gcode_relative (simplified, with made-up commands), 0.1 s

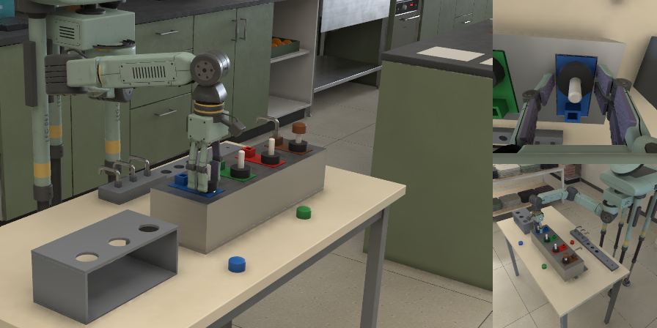R 732 -244 144, 0 0 -100, 6 -100 0, 58. Base. Camera 1715 -1606 753, -51 79 -32, 83 56 5

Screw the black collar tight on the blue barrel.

G91 G1 X0.0 Y0.0 Z0.0 A0.0 B0.0 C11.1 S57.8
